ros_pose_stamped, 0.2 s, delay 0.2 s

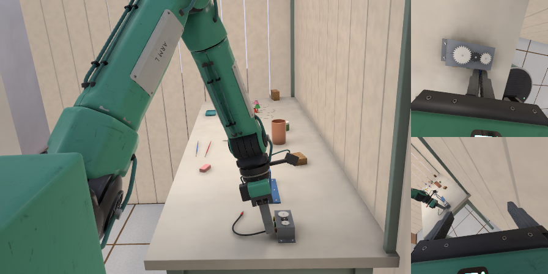R 525 -32 1087, 41 84 -36, 79 -52 -31, 110. L 356 583 826, 20 -21 -96, 0 -98 21, 5. Camera 308 -167 1315, -11 94 -32, 99 8 -8
right_pose: {position: {x: 0.5252, y: -0.0325, z: 1.0870}, orientation: {x: -0.764, y: -0.312, z: -0.422, w: 0.377}}
right_gripper: {position: 0.1100}
left_pose: {position: {x: 0.3562, y: 0.5830, z: 0.8257}, orientation: {x: 0.990, y: 0.008, z: 0.098, w: 0.105}}
left_gripper: {position: 0.0047}

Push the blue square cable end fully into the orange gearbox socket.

right_pose: {position: {x: 0.5246, y: -0.0323, z: 1.0873}, orientation: {x: -0.763, y: -0.312, z: -0.423, w: 0.377}}
left_pose: {position: {x: 0.3563, y: 0.5831, z: 0.8254}, orientation: {x: 0.989, y: 0.008, z: 0.104, w: 0.105}}
left_gripper: {position: 0.0217}
